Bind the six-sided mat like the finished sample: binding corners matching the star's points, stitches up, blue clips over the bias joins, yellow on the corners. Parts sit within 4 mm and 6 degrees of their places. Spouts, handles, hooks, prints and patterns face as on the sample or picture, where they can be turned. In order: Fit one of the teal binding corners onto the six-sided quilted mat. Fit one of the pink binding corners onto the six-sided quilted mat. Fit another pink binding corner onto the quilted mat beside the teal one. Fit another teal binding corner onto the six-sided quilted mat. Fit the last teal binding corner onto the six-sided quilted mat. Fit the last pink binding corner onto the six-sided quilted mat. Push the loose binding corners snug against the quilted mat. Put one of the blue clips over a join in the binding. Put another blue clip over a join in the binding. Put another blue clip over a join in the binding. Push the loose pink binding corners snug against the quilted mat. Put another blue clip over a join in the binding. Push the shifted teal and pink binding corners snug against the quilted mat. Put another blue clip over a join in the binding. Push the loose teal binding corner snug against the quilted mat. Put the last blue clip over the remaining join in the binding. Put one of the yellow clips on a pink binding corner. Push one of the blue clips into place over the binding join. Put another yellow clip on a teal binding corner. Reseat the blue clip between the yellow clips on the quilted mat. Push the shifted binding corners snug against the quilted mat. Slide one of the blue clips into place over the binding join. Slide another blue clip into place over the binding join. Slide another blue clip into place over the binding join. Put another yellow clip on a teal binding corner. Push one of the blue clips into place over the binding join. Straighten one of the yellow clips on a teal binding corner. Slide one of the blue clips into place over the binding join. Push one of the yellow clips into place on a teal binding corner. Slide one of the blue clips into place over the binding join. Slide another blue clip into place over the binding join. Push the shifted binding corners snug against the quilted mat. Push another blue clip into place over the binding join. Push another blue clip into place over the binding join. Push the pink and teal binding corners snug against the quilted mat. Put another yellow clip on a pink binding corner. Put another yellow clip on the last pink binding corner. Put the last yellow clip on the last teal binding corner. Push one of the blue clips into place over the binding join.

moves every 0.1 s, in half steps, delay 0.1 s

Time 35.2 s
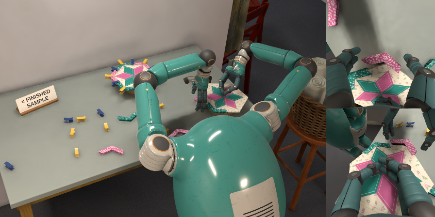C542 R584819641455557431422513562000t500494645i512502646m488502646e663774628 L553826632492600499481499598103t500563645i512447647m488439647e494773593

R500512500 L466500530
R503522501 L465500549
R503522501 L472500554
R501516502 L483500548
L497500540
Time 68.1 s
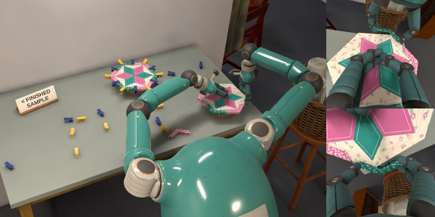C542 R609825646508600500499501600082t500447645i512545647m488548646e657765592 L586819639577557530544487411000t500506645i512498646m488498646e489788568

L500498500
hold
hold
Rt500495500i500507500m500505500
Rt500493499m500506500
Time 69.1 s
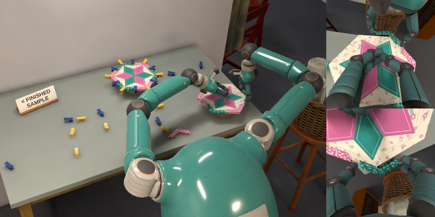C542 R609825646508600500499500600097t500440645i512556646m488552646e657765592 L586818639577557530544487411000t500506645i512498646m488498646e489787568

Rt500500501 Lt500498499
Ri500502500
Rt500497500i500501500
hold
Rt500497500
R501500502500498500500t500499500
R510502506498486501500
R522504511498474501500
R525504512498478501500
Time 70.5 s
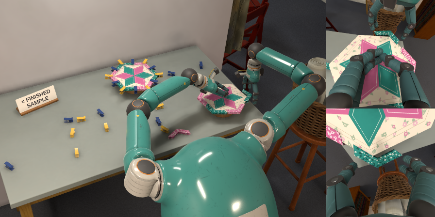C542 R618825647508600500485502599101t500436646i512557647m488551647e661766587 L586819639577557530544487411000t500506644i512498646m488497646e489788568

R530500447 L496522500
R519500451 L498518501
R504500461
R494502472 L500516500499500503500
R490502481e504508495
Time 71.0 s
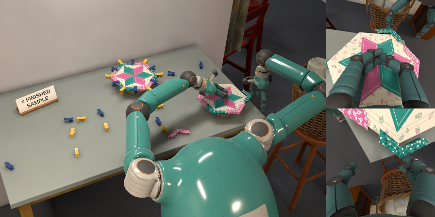C542 R623825635508600500485501599101t500436646i512557647m488551647e668767578 L585821639577556530545487411000t500506645i512498646m488499645e489790568

R488500486
R485500490
R483502493 Lt500499499
R482502496 L500514500m500497501
R484500500
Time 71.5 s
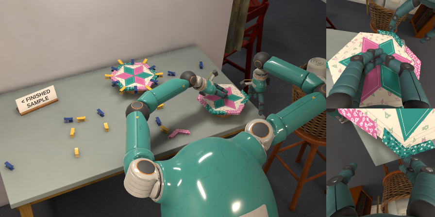C542 R619825631508600500485501599101t500436646i512557647m488551647e668768579 L585821639577556531545487411000t500507644i512498646m488500644e489790568

R489500501
L500510500m500497502
R506500503 L500496500t500499500
R512500505 L500480500m500497502
R509500504 L501480502
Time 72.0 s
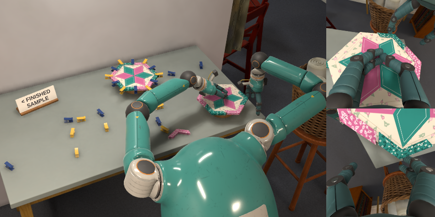C542 R617825631508600500485502599101t500436646i512557647m488551647e667768580 L585821639576557530545487411000t500507644i512498646m488499644e489789568

R504500503
L500498500
hold
Rt500503500i500502500m500508500 Lt500499500
R504492500 L495496496500496500500
R508484502 L490490490498492501500
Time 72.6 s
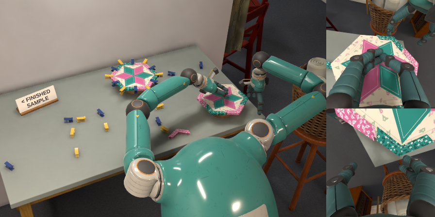C542 R619825632508600500485502599101t500437646i512558647m488552647e668768579 L585818639576557530545487411000t500506644i512498646m488497645e489787568

R493472513500496500500 L480484479499484503500
R470466525498490501500 L469484469499476503500m500501500e444426485
R449474537499484503500e482490526 L462486464499472503500e452398478
R439484542499482503500e455482552 L461488462498470501500
R433490548498480501500 L463488461500472500500e475408470
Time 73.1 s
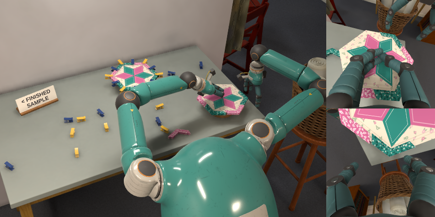C542 R612818638506600500477502597103t500439646i512559647m488559647e661765587 L578815632568559544561488422000t500506645i512498646m488497646e477766563

R417488561499476503500 L463492461499472498500e469450476
R402490571500470504500 L464496463499472498500e460494485
R393490576500468504500 L472496474501478497500e469512494
R392494577500468504500 L482498484501486497500e480512497
R393502576501468506500 L493500492501494497500e493506499
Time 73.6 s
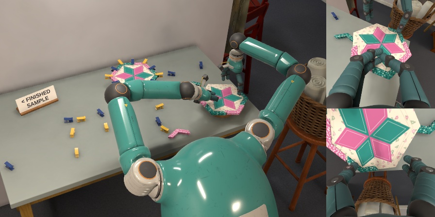C542 R587815656504600499453502588103t500439646i512559647m488559647e637761606 L569813624557558558577487437000t500506645i512498646m488497646e469761559

R395510575503468505500 Le496506500
R406514569502472504500
R420518559502476504500
R448520539502484504500
R475520521
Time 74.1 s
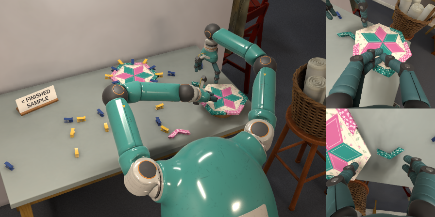C542 R563819673500600500432500573103t500439646i512559647m488559647e610765616 L568813623557557559578487438000t500506645i512498646m488497646e468762559

R492512507503498501500
R498504501
hold
hold
R495496503500498500500e490492499
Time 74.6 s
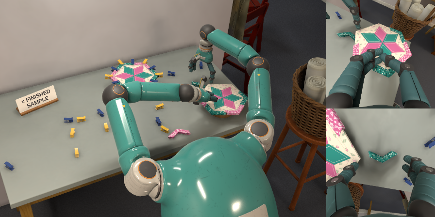C542 R561821675500600501430499572103t500439646i512559647m488559647e609766616 L568813623557557559578487438000t500506645i512498646m488497646e468762559

R487492505500492500500
R468494513500482500500
R455506518499476498500
R454534516499476498500
R459558513500478500500
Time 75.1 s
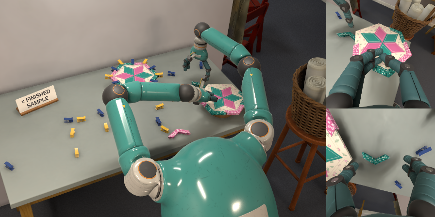C542 R552823678500600500420500560103t500439646i512559647m488559647e597768617 L568813623557557559578487438000t500506645i512498646m488497646e468762559

R470570512500482500500
R478568510500486500500
R492554507
R506536506
R517516511
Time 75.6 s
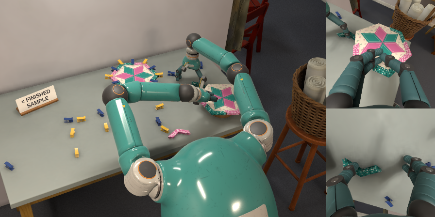C542 R548838680500600500414500551103t500439646i512559647m488559647e590777619 L568813623557557559578487438000t500506645i512498646m488497646e468762559

R524506514
R522500515
R519500515
R511500508
R504500503
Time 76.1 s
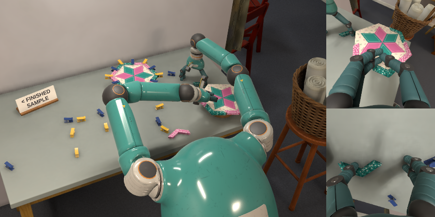C542 R553839684500600500414500552103t500439646i512559647m488559647e591779619 L569813623557557559578487438000t500506645i512498646m488497646e468762559

hold
R500500500
hold
R496494497
R494486494
R504474491500498500500e518476499
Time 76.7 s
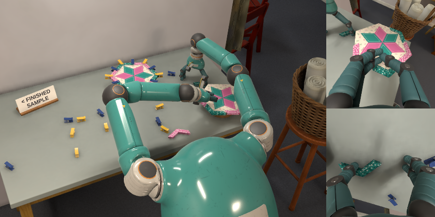C542 R553838683500600500414500552103t500439646i512559647m488559647e591779619 L569813623557557559578487438000t500506645i512498646m488497646e468762559

R524464489500494500500e541468500
R545464482501492502500e571464500
R558474478499490503500
R550490482498492501500
R527500490500494500500
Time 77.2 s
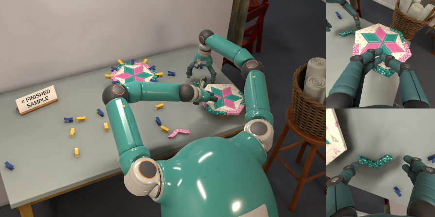C542 R563830679499600500411499546103t500439646i512559647m488559647e607771618 L569813623557557559577487438000t500506645i512498646m488497646e468762559

R509504495 L498500501
hold
hold
hold
R504510500
R508520498498498501500
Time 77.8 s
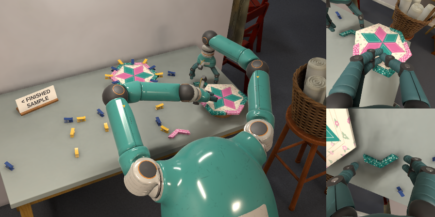C542 R565831678499600500410499544103t500439646i512559647m488559647e610771618 L568813623557557559578487438000t500506645i512498646m488497646e468762559

R506532499
R502538499
R499534498
R499522498
R500510500
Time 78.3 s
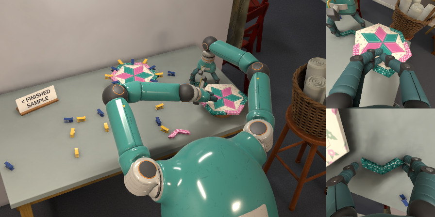C542 R565839678499600500410499544103t500439646i512559647m488559647e611774618 L568813623557557559578487438000t500506645i512498646m488497646e468762559

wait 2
Rt500501500
hold
Rt500510500i500491500m500492500
Rt500513500i500488500m500488500
Ri500488500
Rt500509500i500495500m500494500
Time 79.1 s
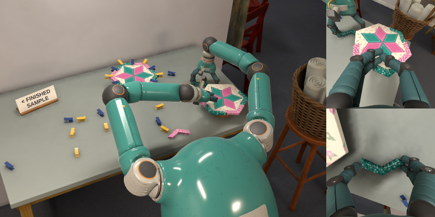C542 R565839678499600500410499544087t500447645i512550646m488551646e611775618 L568813623557557559578487438000t500506645i512498646m488497646e468762559

Rt500502500i500499500m500499500
Rt500498501i500497501m500497501
Rt500502501i500494500m500494500
R502506499500500500500t500505501i500493500m500492500
Ri500495500m500494500
Rt500511500i500492500m500491500
R501506502t500510500i500492500
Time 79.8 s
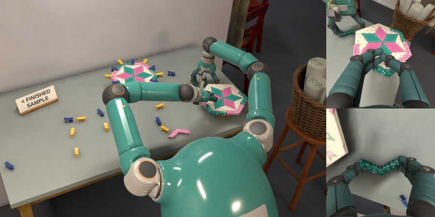C542 R565839678499600500410499543084t500447646i512547646m488548646e611774618 L568813623557557559578487438000t500506645i512498646m488497646e468762559

Rt500511500
hold
R503498501 L506498506
R503482501 L516494512
R501468497500492500500 L538494525
R500466491500480500500 L563496541
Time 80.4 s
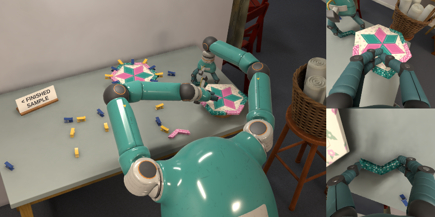C542 R565838678499600500410499544082t500448646i512545647m488548646e611774618 L570812624557557559578487438000t500506645i512498646m488497646e470762560

R500472487502464499500e511478494 L574506549e588506523
R500474479502448499500 L571516548501500502500
R500472475500438500500 L550522534
R498472471499434498500t500509500m500491500 L523526517
R498474471499432498500 L506524506
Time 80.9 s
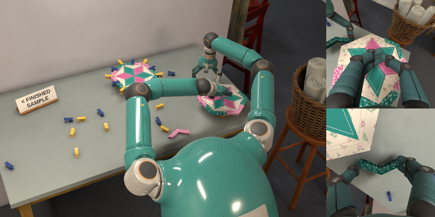C542 R565830674499600500400499508081t500448646i512545647m488548646e615769616 L587815635556558559578488438000t500506645i512498646m488497646e489765565

R498474471500432500500t500508500e519482492
R500476475500440500500i500494500m500492500
R500482479500452500500
R500494484499470498500
R500508484499486498500
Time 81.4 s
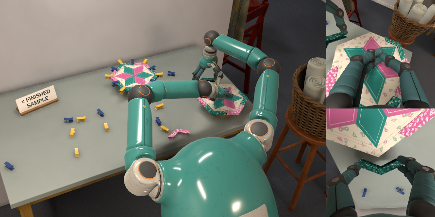C542 R565823667500600501412500453082t500448645i512545647m488547646e620766614 L587818636556557559578488438000t500506645i512498646m488497646e491767565

R500512487t500508500i500495500
R501506493
hold
hold
R500500500 L501508502
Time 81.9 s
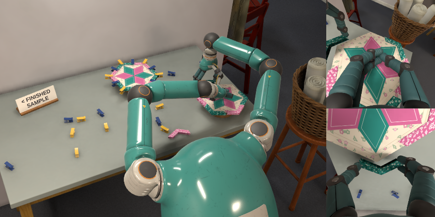C542 R565825664501600500415501448082t500448645i512545647m488547646e621766614 L587818636556557559578488438000t500506645i512498646m488497646e490767566

R499500498501498502500 L502516504
R500502496508496507500 L504518503
R501504490515496510500 L503518501
R502502487511498508500 L503516501
R500500487 L502516499
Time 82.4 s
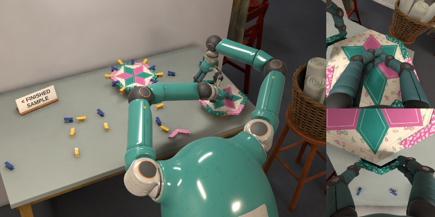C542 R565825662495600508416500446082t500448645i512545647m488547646e627766612 L588821636556557560578488438000t500506645i512498646m488498645e491770566

R499502485 L502516499
R502502483 L502512499
R503500489 L502498499
L502482499
L502480499
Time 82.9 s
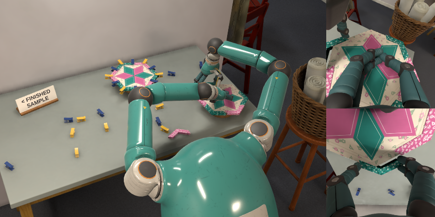C542 R565825659495600508416500446082t500448645i512545647m488547646e630766611 L588820636556558559578488438000t500506645i512498646m488498646e491769566

R499500498
hold
hold
Rt500495500i500507500m500504500
Rt500493499m500506500
Rt500492499i500507500m500507500
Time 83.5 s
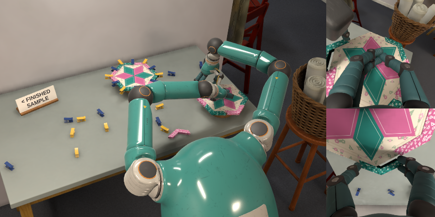C542 R565825659495600508416500446085t500446645i512547647m488549646e630766611 L588819636556557559578488438000t500506645i512498646m488498646e491768566

Rt500494499i500507499 Lt500498500
Rt500498500i500506499m500501500
Rt500500501i500504500m500498500
Rm500497500
Rt500500501i500502500 Lt500499499
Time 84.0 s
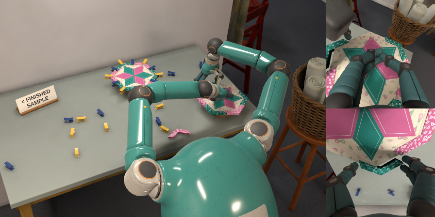C542 R565825659495600508416500446097t500440645i512556646m488552646e630766611 L588819636556557559578488438000t500506645i512497646m488497646e491768566

Rt500499500i500501500
Rt500498500
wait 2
R488502507500484500500t500498500 Lt500498500
R475504513501472497500
R474504514501478497500
R479502516
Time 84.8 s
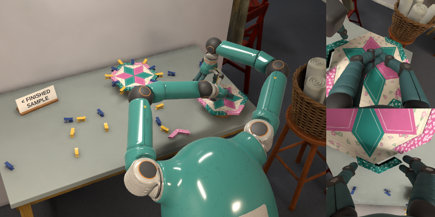C542 R562826661495600507423501436100t500437645i512557646m488551646e625767613 L588819636556558559578488438000t500506645i512497646m488497646e491768566

R486500521 L500500500
R494500531 L500502500
R509500545e478498505 L500512500
R521500555e481500503 L500522500
R530498552 L500522500
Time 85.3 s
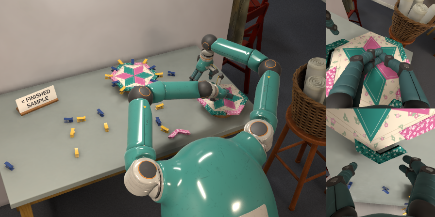C542 R561826670495600507424501434101t500436645i512557646m488551646e619767615 L588820636556558559578487438000t500506645i512497647m488497646e491770566

R534500541 L500516500
R532500526 Le503504501
R528502510 L502516499
R526500502 Lt500499499
R522500499
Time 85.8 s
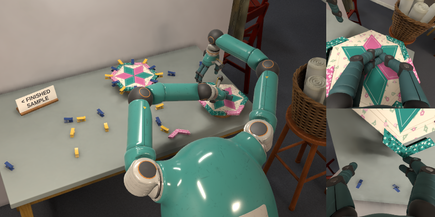C542 R568826677495600507425501434101t500436645i512557646m488551646e620769615 L588821636557557560578488438000t500506645i512497647m488498645e491770566

R519502497
R517502493 Lt500498499
R516500491
R512500493
R507502496
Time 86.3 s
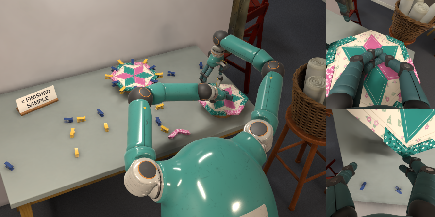C542 R573825675495600507425501434101t500436645i512557646m488551646e625768614 L588821636557557560578488438000t500506645i512497646m488499645e491770566

L502512499
R496502505 L502498499m500499501
R492500507 L502482499
R491500505 L502480499
hold
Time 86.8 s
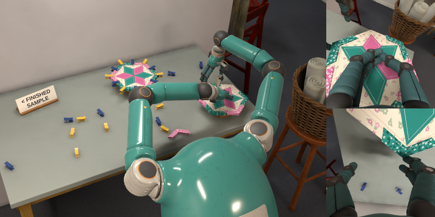C542 R573826675495600507424501435101t500436645i512557646m488551646e624769614 L588819636556557559578488438000t500506645i512497646m488497646e491768566

hold
hold
R498492505t500503500i500502500m500508500 L490496494
R494484510 L479490486500498500500
R489472501t500503500 L454486470
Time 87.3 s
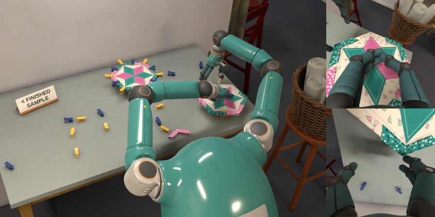C542 R573825676495600507424501435101t500438645i512558646m488554647e623768614 L587818635556558559578488438000t500506645i512497646m488497646e489767565

R487466484500502500500 L431484453500498500500m500501500e419476480
R478474455500506500500 L410484439e400474470
R467488427497508499500 L398482430499498498500e392478461
R458498405496510500500 L391484429497496499500
R449502389496512500500e517482489 L388486428
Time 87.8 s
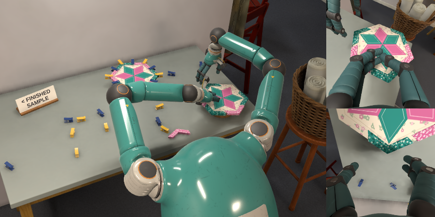C542 R566819665496600507422501438102t500440645i512559646m488559646e626765612 L565813621555557561579487440000t500506645i512497646m488497646e462761557

R446502384496514500500 L388490431498498501500
R445500382495514498500 L387492434e398486417
R446500384495514498500 L385492435500498500500e405482404
R446502384495514498500 L384492438500496500500e411480391
R446506384496512500500 L383494443
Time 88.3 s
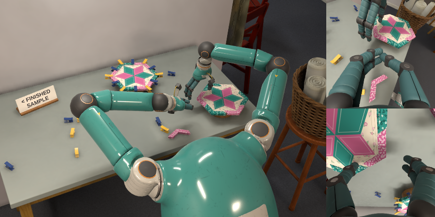C542 R552819634497600504414500448102t500440645i512559646m488559646e625760611 L535810604554557562581487442000t500506645i512497646m488497646e435758533

R446512384496512500500 L379496445498498501500
R445524386495514498500 L378496448497498499500
R448534392496514497500e438494511 L379498449497498499500e460488363
R458538405496512497500e437494509 L384500445498498501500
R464534422496510500500 L389500437500498500500
